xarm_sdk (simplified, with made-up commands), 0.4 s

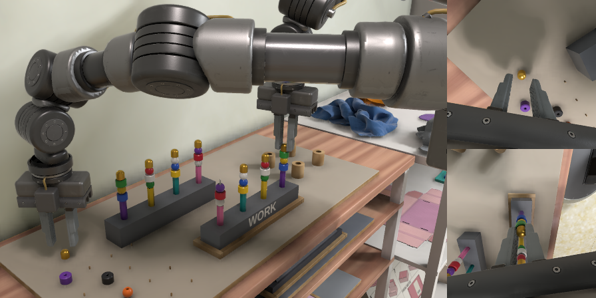R 419 142 152, 0 0 -100, -97 -23 0, 14. L 601 557 53, 0 0 -100, -77 -64 0, 28. Base. Camera -70 906 521, 60 -70 -39, -76 -65 0
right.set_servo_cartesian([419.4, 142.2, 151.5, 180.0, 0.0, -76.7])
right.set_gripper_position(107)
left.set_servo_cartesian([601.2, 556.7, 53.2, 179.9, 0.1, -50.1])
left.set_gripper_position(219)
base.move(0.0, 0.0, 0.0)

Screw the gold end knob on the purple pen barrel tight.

right.set_servo_cartesian([418.6, 142.1, 151.3, 180.0, -0.1, -77.5])
right.set_gripper_position(65)
left.set_servo_cartesian([601.7, 556.5, 48.4, 179.9, 0.0, -50.1])
